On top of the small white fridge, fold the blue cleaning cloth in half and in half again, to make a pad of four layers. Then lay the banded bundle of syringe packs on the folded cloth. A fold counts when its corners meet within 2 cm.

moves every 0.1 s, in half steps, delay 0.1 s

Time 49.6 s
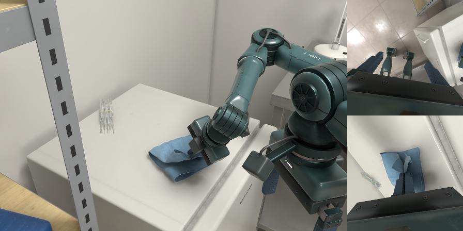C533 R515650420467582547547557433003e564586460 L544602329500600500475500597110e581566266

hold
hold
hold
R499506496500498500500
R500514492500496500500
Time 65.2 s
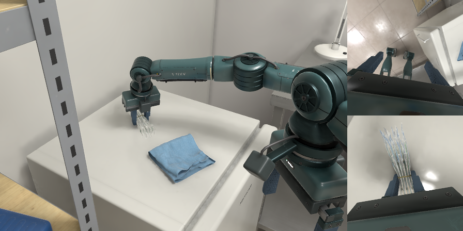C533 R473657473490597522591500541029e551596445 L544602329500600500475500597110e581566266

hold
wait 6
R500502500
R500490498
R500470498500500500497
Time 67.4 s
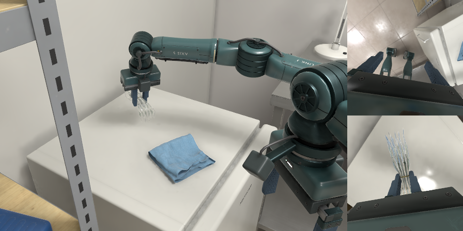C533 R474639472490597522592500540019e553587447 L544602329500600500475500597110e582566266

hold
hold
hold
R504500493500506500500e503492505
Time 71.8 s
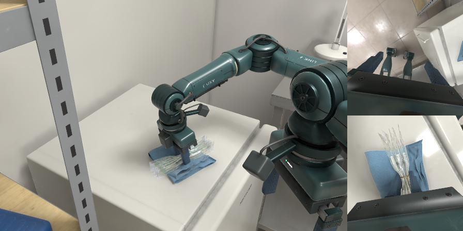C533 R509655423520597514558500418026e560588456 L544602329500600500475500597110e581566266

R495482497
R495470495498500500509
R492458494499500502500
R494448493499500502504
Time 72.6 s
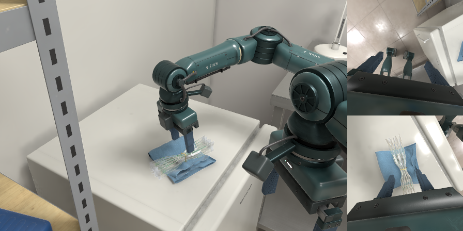C533 R510636421516598511557500418057e564581459 L544602329500600500475500597110e581566266

R538434495495500505500
R532446496495500505503
R524462496
R514478499498500500500
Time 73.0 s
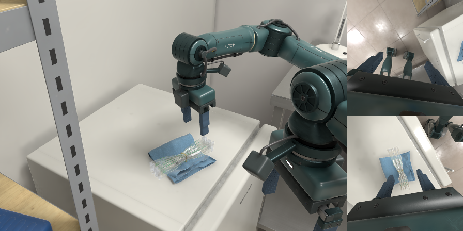C533 R518622420510599508558500418060e569579463 L544602329500600500475500597110e581566266

R506492499
hold
R500500500500500500500
hold
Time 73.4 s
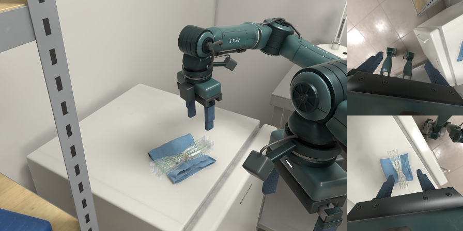C533 R519620419510599507558500418060e569579464 L544602329500600500475500597110e581566266

hold
hold
hold
hold
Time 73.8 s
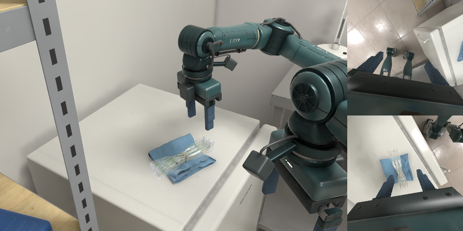C533 R519620420510599507558500418060e570579464 L544602329500600500475500597110e581566266

hold
hold
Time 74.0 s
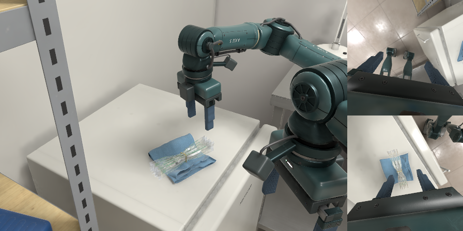C533 R519620420510599507558500418060e570579464 L544602329500600500475500597110e581566266

hold
hold
hold
hold
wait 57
done
